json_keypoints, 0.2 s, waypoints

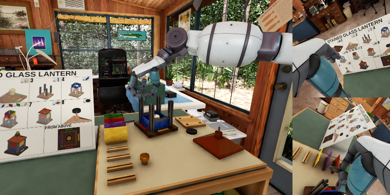R 801 -294 155, 5 9 -99, 51 86 10, 0, tips 24 45 133, 27 68 135, 9 56 78. L 740 171 347, 0 0 -100, -100 0 0, 119, tips 22 14 152, 30 -130 154, 6 -130 154. Base. Camera 319 20 311, 79 -55 -26, -57 -82 0
{"right": {"points": [794.9, -304.5, 274.2, 795.8, -302.5, 153.8, 805.9, -285.4, 155.9], "thumb": [24.1, 44.8, 132.8], "index": [27.4, 68.0, 135.2], "middle": [8.6, 55.5, 78.5]}, "left": {"points": [739.8, 170.9, 467.4, 670.2, 170.9, 347.4, 809.2, 171.0, 347.3], "thumb": [21.5, 13.6, 151.9], "index": [29.9, -129.6, 153.6], "middle": [5.8, -130.1, 154.5]}, "base": [0.0, 0.0, 0.000]}

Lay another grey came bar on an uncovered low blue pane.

{"right": {"points": [799.6, -315.9, 274.2, 800.1, -313.9, 153.8, 807.6, -295.0, 155.9], "thumb": [26.1, 57.4, 126.5], "index": [29.5, 56.8, 128.9], "middle": [8.7, 55.5, 78.4]}, "left": {"points": [739.6, 171.0, 467.6, 670.0, 171.0, 347.6, 809.0, 171.0, 347.5]}}
